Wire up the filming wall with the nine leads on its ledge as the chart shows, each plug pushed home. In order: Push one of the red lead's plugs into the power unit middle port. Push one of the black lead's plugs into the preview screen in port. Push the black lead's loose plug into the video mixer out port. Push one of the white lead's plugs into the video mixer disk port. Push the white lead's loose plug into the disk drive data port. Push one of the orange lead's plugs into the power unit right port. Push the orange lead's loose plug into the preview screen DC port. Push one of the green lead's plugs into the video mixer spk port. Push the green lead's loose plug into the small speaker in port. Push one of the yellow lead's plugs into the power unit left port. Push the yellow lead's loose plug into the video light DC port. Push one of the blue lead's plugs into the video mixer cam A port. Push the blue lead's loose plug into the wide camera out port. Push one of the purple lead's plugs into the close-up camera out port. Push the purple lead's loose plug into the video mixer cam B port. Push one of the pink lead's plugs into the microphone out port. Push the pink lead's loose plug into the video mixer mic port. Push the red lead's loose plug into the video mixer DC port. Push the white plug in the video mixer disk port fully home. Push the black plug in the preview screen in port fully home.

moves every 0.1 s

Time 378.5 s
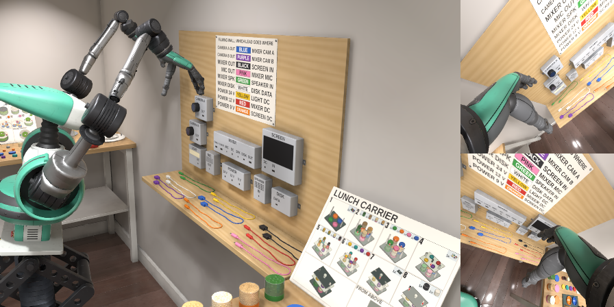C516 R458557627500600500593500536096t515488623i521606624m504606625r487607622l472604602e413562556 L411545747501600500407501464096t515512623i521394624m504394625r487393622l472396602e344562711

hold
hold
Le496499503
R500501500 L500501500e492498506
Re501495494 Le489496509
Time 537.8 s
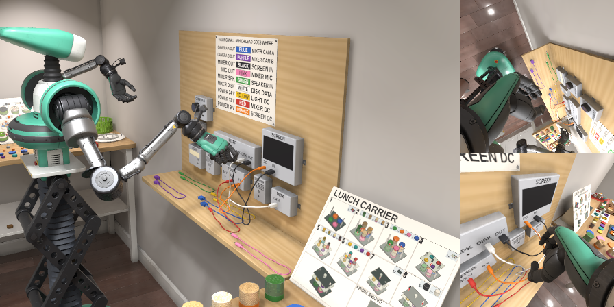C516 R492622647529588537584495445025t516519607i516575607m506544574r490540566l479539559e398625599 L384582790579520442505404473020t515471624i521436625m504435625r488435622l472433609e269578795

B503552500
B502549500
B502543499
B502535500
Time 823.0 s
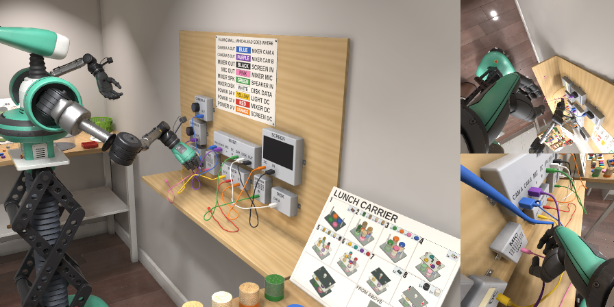C516 R463651728543578546558514420009t518530606i518565608m506543574r490540566l479539560e405610645 L364582808578520441505404473020t515471624i521436625m504435625r488435622l472433609e249578814

R470474490503500493500e498495479
R465474492501494495500e498491477
R462479494498489497500e498491476
R463488498496485499500e497492479
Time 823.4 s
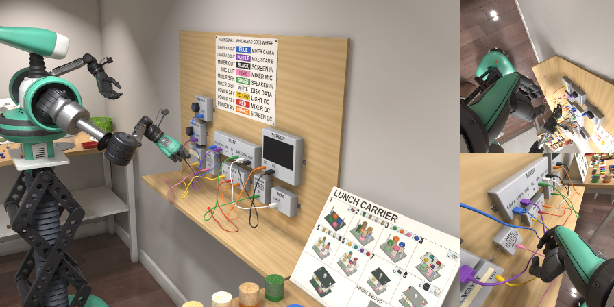C516 R449641724546573551565511425009t518530606i518565608m506543574r490540566l479539560e404607635 L364581808578520441505404473020t515471624i521436625m504435625r488435622l472433609e249578814

R467496501495483500500
R470499504495481501500
R471501505495481501500
R473503507496482501500
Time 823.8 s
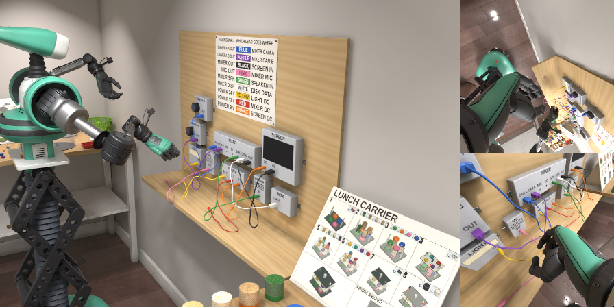C516 R434640726530577556584507446009t518530606i518565608m506543574r490540566l479539560e402604628 L364582808578520441505404473020t515471624i521436625m504435625r488435622l472433609e249578814

R476506509496482500500
R481509513496481500500
R485511517496481500500
R488514521497482500500
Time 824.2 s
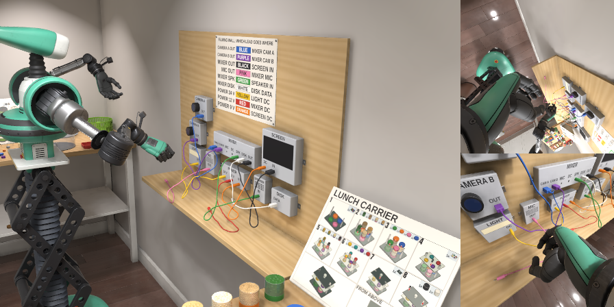C516 R426644730516580558594504467009t518530606i518565608m506543574r490540566l479539560e402604626 L364581808578520441505404473020t515471624i521436625m504435625r488435622l472433609e249578814

R491516523497482499500e503501506
R494518525497481499500e504501509
R496519527498481499500e504503511
R496520528498482499500
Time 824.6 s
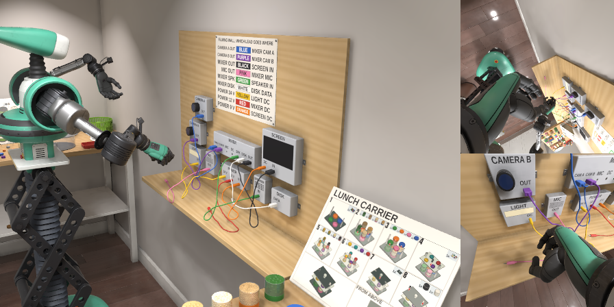C516 R422652742500582557600502497009t518530606i518565608m506543574r490540566l479539560e403605630 L364582808578520441505404473020t515471624i521436625m504435625r488435622l472433609e249578814

R496520528498482499500
R496520528498482499500
R497520528498482499500
R497522528498482499500
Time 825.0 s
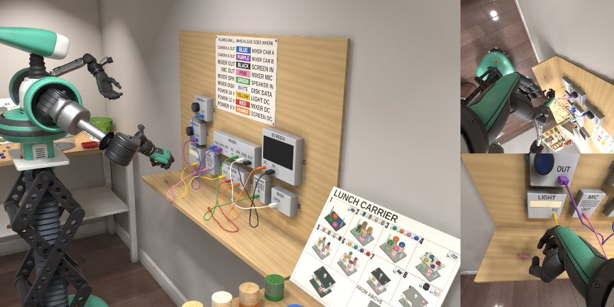C516 R419661754487584552597501523009t518530606i518565608m506543574r490540566l479539560e404608637 L364581808578520441505404473020t515471624i521436625m504435625r488435622l472433609e249578814

R498526526499483498500
R501530521499488499500e501505520
R504532514499493499500e499507518
R505530508e496509513
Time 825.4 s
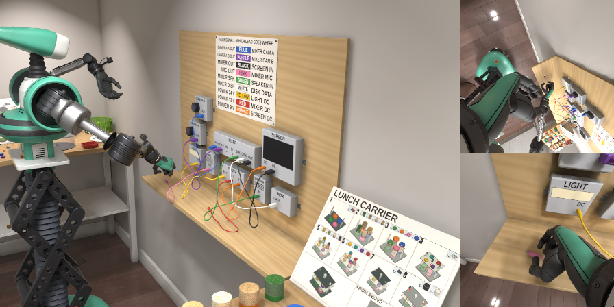C516 R419674762480586548592500539009t518530606i518565608m506543574r490540566l479539560e404610646 L364581808578520441505404473020t515471624i521436625m504435625r488435622l472433609e249578814

R504528504500499500500e495511509
R504516501e497506505
hold
R501500500
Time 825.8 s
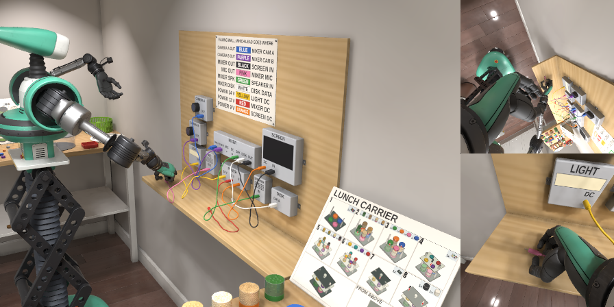C516 R420680763480585548592500539009t518530606i518565608m506543574r490540566l479539560e403613648 L364581808578520441505404473020t515471624i521436625m504435625r488435622l472433609e249578814

R500500500
hold
hold
hold
R500499500
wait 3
R503507503501502500500
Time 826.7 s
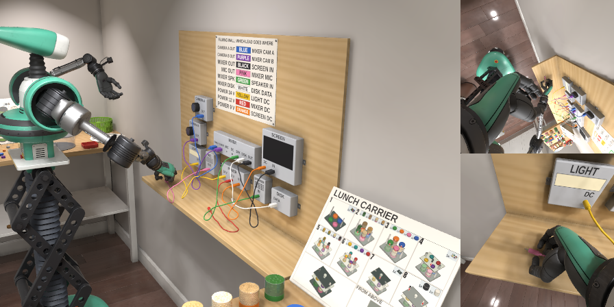C516 R420680763480585548592500539009t518530606i518565608m506543574r490540566l479539560e403613648 L364581808578520441505404473020t515471624i521436625m504435625r488435622l472433609e249578814

R506514505501504500500
R505515504
R502512502
R500506501
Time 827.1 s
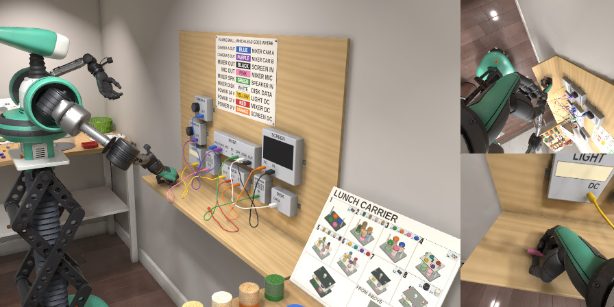C516 R422685765481585549593500536009t518530606i518565608m506543574r490540566l479539560e401616651 L364582808578520441505404473020t515471624i521436625m504435625r488435622l472433609e249578814

hold
R500502499
hold
Rt499502501i500497500
R500503499t499504501i500495500
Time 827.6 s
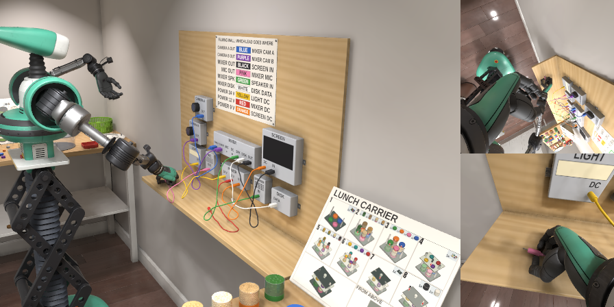C516 R422685765482585550593499536008t518531606i518563608m506543574r490540566l479539560e401617651 L364581808578520441505404473020t515471624i521436625m504435625r488435622l472433609e249578814

R500504499
Ri501495500
R501504500t499502500i500495500
Rt499502500i500495500
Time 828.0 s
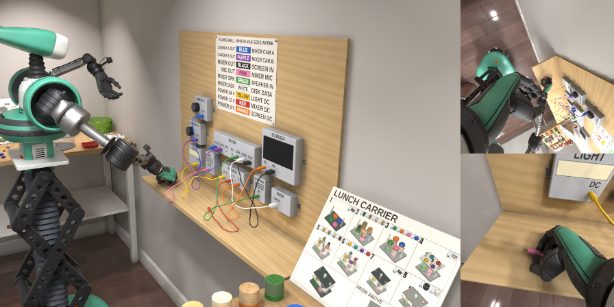C516 R422685765482585550593499536002t518533606i518558608m506543574r490540566l479539560e401617651 L364581808578520441505404473020t515471624i521436625m504435625r488435622l472433609e249578814

Rt499499500i500499500
Rt500508496i502491495m500500499r500500498l500500499
R500502499t501518490i503484489m500500497r500500497l500500497
R500493499t502523486i504479485r500500497l501500497
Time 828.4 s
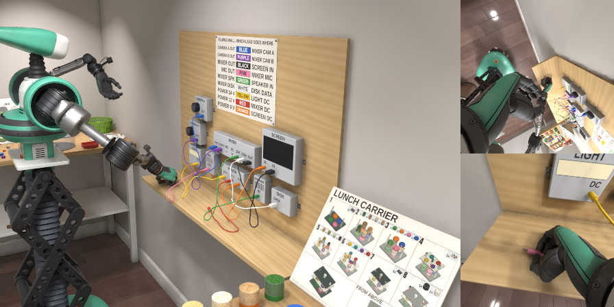C516 R422685765482585549593500536000t518535605i520556607m506543572r490540564l478539558e401617652 L364582808578520441505404473020t515471624i521436625m504435625r488435622l472433609e249578814

R500483499t502523486i504479485m500500497r500500497
R500472500t502521487i503480486m500500497r500500497l501501498e509487495
R500470500t501517490i503483489m500500497r500500497l501500498
R500480500t501513493i502487492m500500497r500500497l500500498
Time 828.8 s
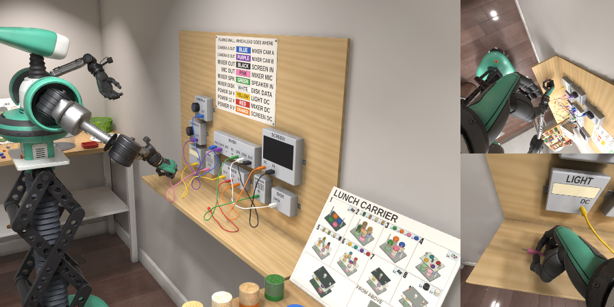C516 R422675764482585549594499535000t518535606i519556608m506543568r490540561l479540555e403613649 L364581808578520441505404473020t515471624i521436625m504435625r488435622l472433609e249578814

Rt501511494i502489493m500500497r500500497l500500498
Rm500500497l500500498
Rm500500497r500501497l500501498
Rl500501498
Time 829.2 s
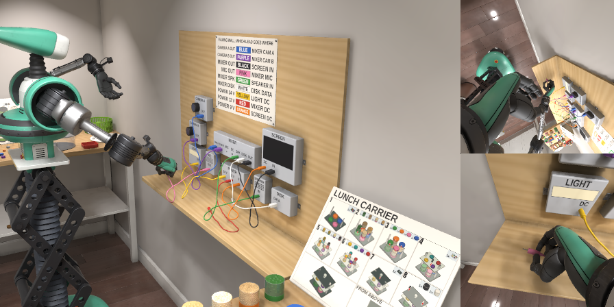C516 R422674765482585549593500536000t518535606i519556608m506543564r491541557l479540552e404612649 L364581808578520441505404473020t515471624i521436625m504435625r488435622l472433609e249578814

R498492495500503501500m500501498
R496480488499508501500r499501499l500501499
R494469480499513502500
R491461474499516503500t501513493i503487492m500501500r499502499e502489481
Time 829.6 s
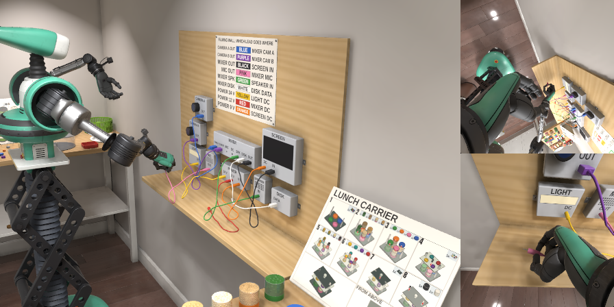C516 R421667760486585550597501526000t518535606i519556608m506544563r490542556l478542551e404611645 L364582808578520441505404473020t515471624i521436625m504435625r488435622l472433609e249578814

R491458471499518503500t501515491i503485490e503487482
R494457470499518503500t502518489i504483488
R498461469498518504500t502520487i504481486
R503464466499518504500t503522485i505480484
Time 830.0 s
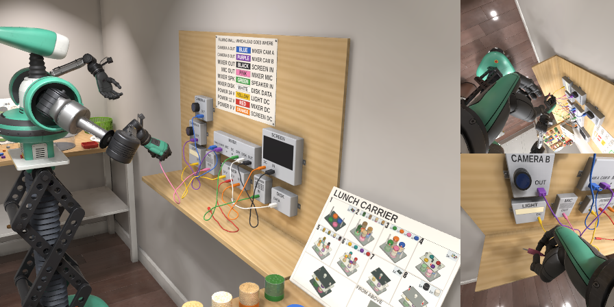C516 R420648746496586552600506496000t518535606i519556608m506545563r490543556l478542551e405606637 L364582808578520441505404473020t515471624i521436625m504435625r488435622l472433609e249578814

R509468463499518504500t503523485i505479484
R515473460499518504500e500483478
R520476459500518504500e499481477
R523478458500518504500e497480476
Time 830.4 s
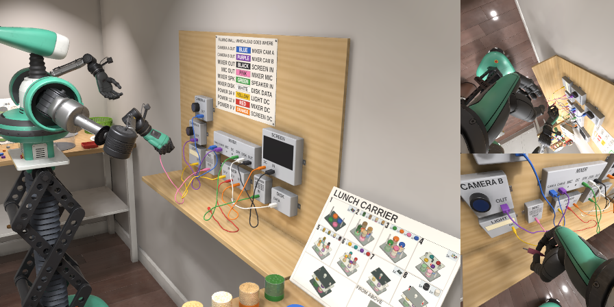C516 R427637729505586551595512471000t518536606i519556608m506545563r490543556l478542551e405599628 L364582808578520441505404473020t515471624i521436625m504435625r488435622l472433609e249578814

R523478457500518504500e494482476
R524478457500518503500e493482476
R524480458500518503500
R526481459501518504500
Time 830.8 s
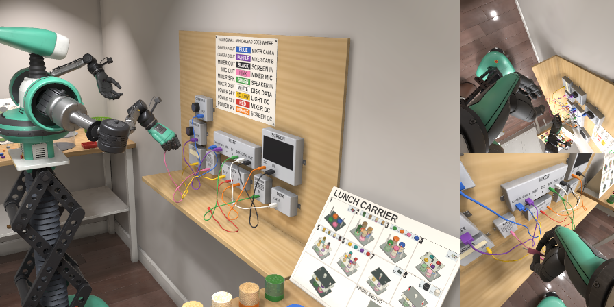C516 R438628711515586549583516447000t518536606i518556608m506545563r490543556l478542551e402591618 L364582808578520441505404473020t515471624i521436625m504435625r488435622l472433609e249578814

R529484462501518504500
R533489465501518503500t502521486i505480484m500500499
R538494470502518502500t502516490i504483488r500501499l500501499
R543499474502518503500t501512492i503487491m500501498r500501498
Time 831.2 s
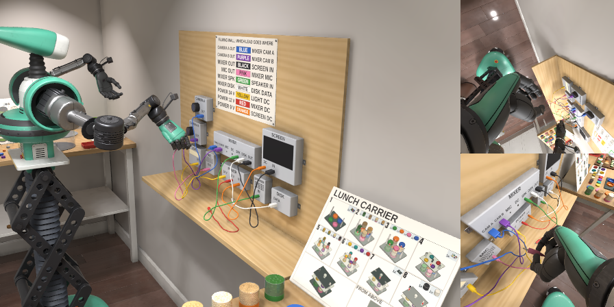C516 R451624699522586547568521430000t518536606i519556608m506545562r490543556l478542551e400587613 L364581808578520441505404473020t515471624i521436625m504435625r488435622l472433609e249578814

R545503480502517503500t500510494i502489493r500501499
R546507485501516502500t501511493i503488492m501500500e510504516
R543509492501513501500t501514492i502486491m500499501r500500501l500499500
R538510501501508500500t502516490i502484489
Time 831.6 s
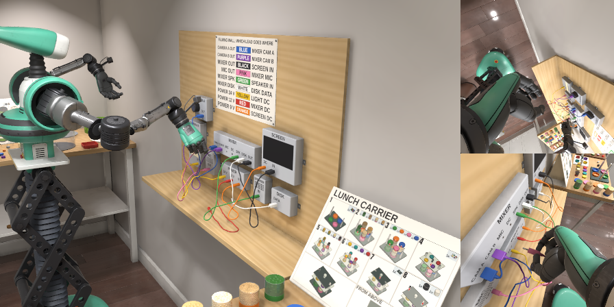C516 R472627693529586543549525416000t518535606i519556608m506545562r490544555l478542550e403589619 L364581808578520441505404473020t515471624i521436625m504435625r488435622l472433609e249578814

R532511508500504500500t502518489i504482487l501499501
R526509512t502521487i504480485
R518507511t503523485i505479483
R508504506500500499500
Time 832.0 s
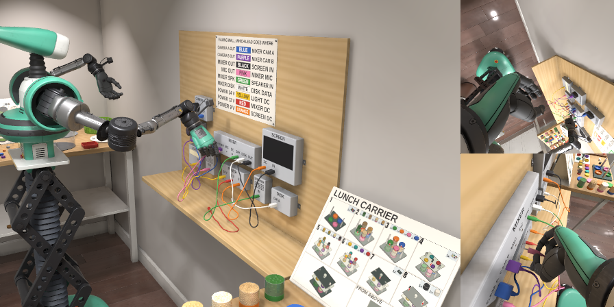C516 R482631697530586542547525415000t518536606i519556608m506545562r490544556l478542551e407592628 L364582808578520441505404473020t515471624i521436625m504435625r488435622l472433609e249578814

Rt502521486i504480484
Rt502517490i504483488r500500499l500501499
Rt501512493i503487491m500501499r500500498
Rt500510494i502489493r500500499
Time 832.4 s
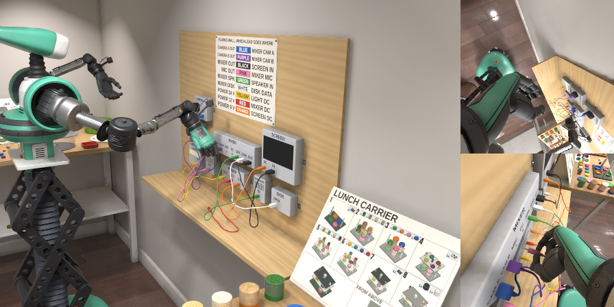C516 R482631697530586542547525415000t518535606i519556608m506545562r490544555l478542550e407592628 L364581808578520441505404473020t515471624i521436625m504435625r488435622l472433609e249578814

hold
R500500501m500500501r500500501l500500501
hold
hold
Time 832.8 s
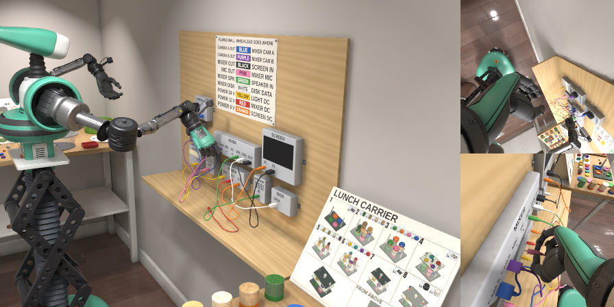C516 R482631697531586542547525415001t517535606i521556608m506546562r490544556l477542551e407593629 L364582808578520441505404473020t515471624i521436625m504435625r488435622l472433609e249578814

hold
hold
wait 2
R501500500500501502500t502511494l501499500
R503500500500502503500
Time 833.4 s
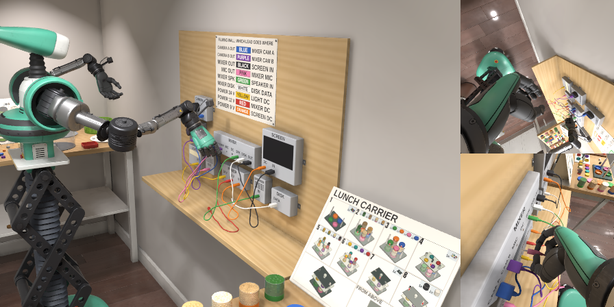C516 R482631697530586542546525415001t518535606i522556608m506546562r490544556l478542551e408593629 L364581808578520441505404473020t515471624i521436625m504435625r488435622l472433609e249578814

R504500500500502504500
R504500500500502504500
R504501501500501504500
R504501501499501504500
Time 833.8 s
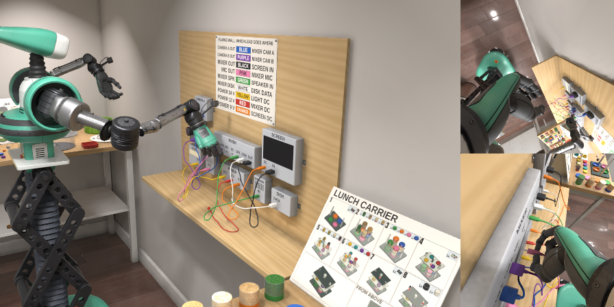C516 R484631697526587541543528414001t518535606i522556608m506546562r490544556l478542551e409593632 L364582808578520441505404473020t515471624i521436625m504435625r488435622l472433609e249578814

R504500500499502504500
R504500501500502504500
R505500502
R505500502
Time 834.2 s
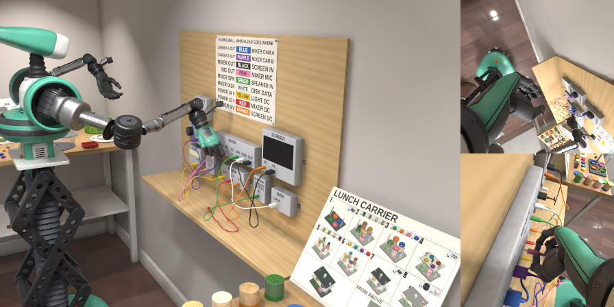C516 R486632698522589540539529413001t518535606i522556608m506546562r490544556l478542551e410592636 L364582808578520441505404473020t515471624i521436625m504435625r488435622l472433609e249578814

R504499501
hold
hold
R500500500t503511494
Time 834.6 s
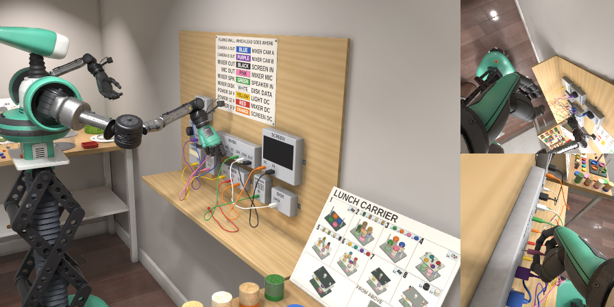C516 R487631698522589540539529413001t518535606i522556608m506546562r490544556l478542551e410592637 L364581808578520441505404473020t515471624i521436625m504435625r488435622l472433609e249578814

hold
R501500501500501500500
R502499502500502500500
R503499503499503501500t504513493i500488492
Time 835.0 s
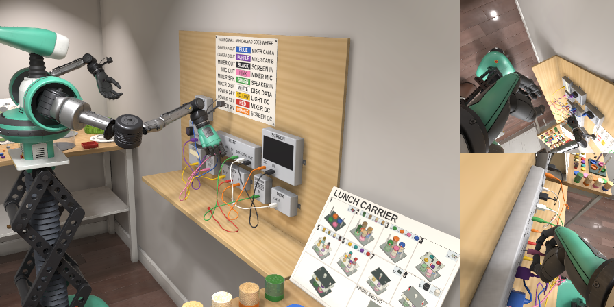C516 R487631698523589540538529412001t518535606i522556608m506546562r490544556l478542551e410592638 L364581808578520441505404473020t515471624i521436625m504435625r488435622l472433609e249578814

R504499504499504501500t504515492i500486490
R504499504499504501500t504517490i502484489
R505500503500504501500t504519488i504483488
R506500503500503501500t504521487i504482487
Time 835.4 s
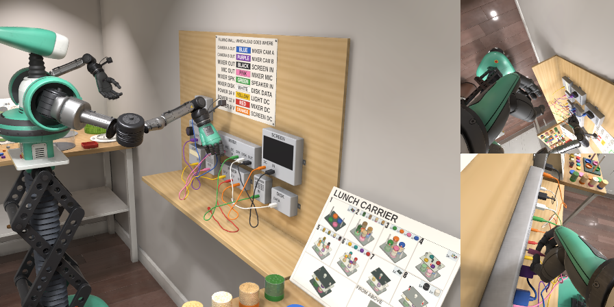C516 R487631700523590537533529410001t518535606i519555608m506546562r490544556l478542551e411592642 L363581808578520441505404473020t515471624i521436625m504435625r488435622l472433609e249578814

R506500502t505523485i505480485
R507500503500501500500
R508501503
R509501504
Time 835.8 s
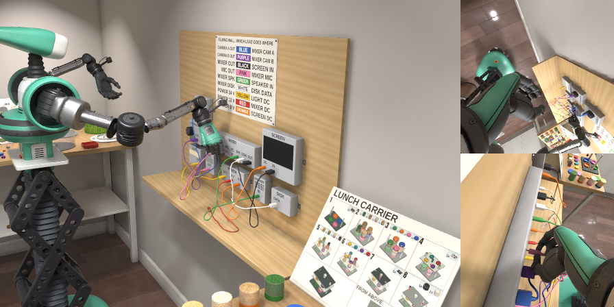C516 R488631700524590537532529410000t517535606i519556608m506546562r490544556l478542551e412592643 L363581808578520441504404473020t515471624i521436625m504435625r488435622l472433609e249578814

R510501504t504522485i505479484
R511501505
R512501506
hold
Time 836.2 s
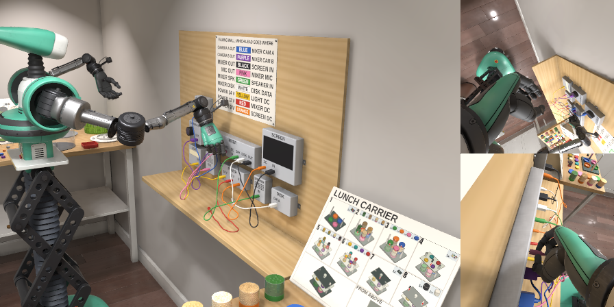C516 R489631701524590537532529410000t514536606i519556608m506546562r490544556l478542551e412592645 L363581808578520441504404473020t515471624i521436625m504435625r488435622l472433609e249578814

hold
hold
R504500503500497499500
R501500502501495499500
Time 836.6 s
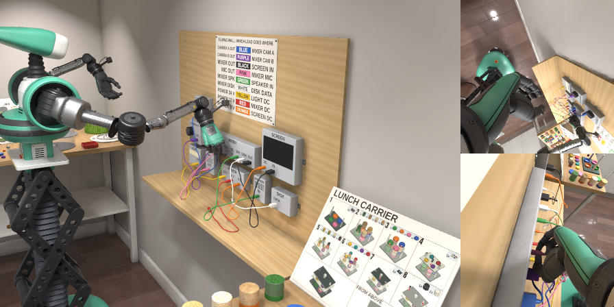C516 R490631701524590537533529410000t514536606i519556608m506546562r490544556l478542551e412592645 L363581808578520441504404473020t515471624i521436625m504435625r488435622l472433609e249578814

R499500501501494499500
R498500500501494499500
R498500500501495499500
hold
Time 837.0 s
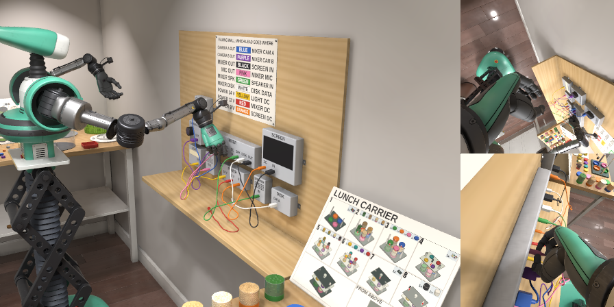C516 R489631700523589540540529413000t516536606i519556608m506546562r490544556l478542551e411592640 L364581808578520441505404473020t515471624i521436625m504435625r488435622l472433609e249578814

Rt504519488i504482487
R499499501t503514492i503486491m500500499r500500499l500501499
Rt502511494i502489494
Rt501504498i501496498m501500500r499500500l500500501
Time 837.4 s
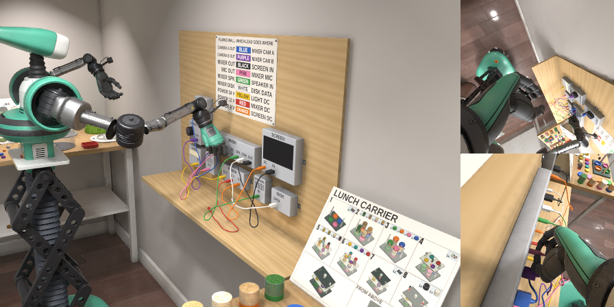C516 R489631700522589541541530414000t517536606i519556608m506546562r490544555l478542550e411592640 L364581808578520441505404473020t515471624i521436625m504435625r488435622l472433609e249578814

Rt500499500i499500500m500500501r500500501l500499501
Ri499501500
Rt499498500i499501500
Rt500498499i500502499
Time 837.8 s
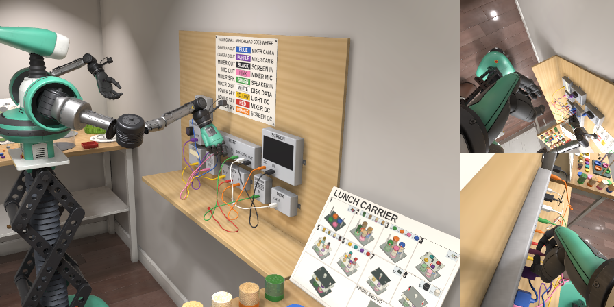C516 R489631701522589541541530414004t516533606i518558608m506546562r490544556l477541551e411592640 L364581808578520441505404473020t515471624i521436625m504435625r488435622l472433609e249578814

Rt500495501i499505499m500499502r500499501l501500501
Rt501498500i499505499m500498506r500498503l500500503
Ri499504500m500498507r500496505l501499503
Rt501501500i500501501m500499507r500498506l501498506
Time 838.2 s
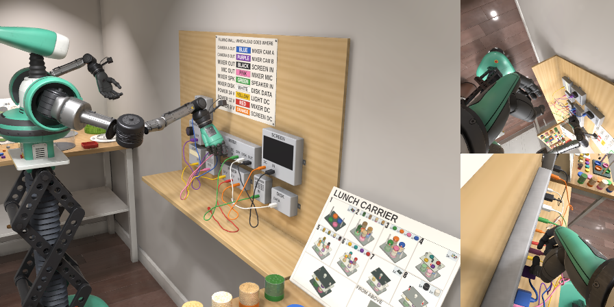C516 R489631701522589541541530414008t517531606i518564607m506543569r490540560l478541554e411592640 L364582808578520441505404473020t515471624i521436625m504435625r488435622l472433609e249578814

Rm500500506r500500504l501499503
Ri500499500m500500503r500501503l500500503
R499499499m500500502r500500502l500500502
R495493495r500500502
